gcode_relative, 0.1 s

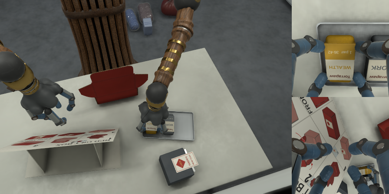R 659 -154 259, 3 15 -99, -30 94 13, 49, tips 0 -34 178, 34 0 179, 0 34 179, -34 0 179. L 669 206 31, -1 -3 -100, -51 86 -2, 80, tips 0 49 179, 51 -1 179, 1 -51 179, -48 1 179. Base. Camera 1057 100 992, -48 9 -87, 18 98 0

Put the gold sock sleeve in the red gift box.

T1 G91 G1 X0.0 Y0.0 Z0.0 A0.0 B0.0 C0.0 S49.6
T2 G91 G1 X0.4 Y0.1 Z0.7 A0.0 B0.0 C0.0 S60.7
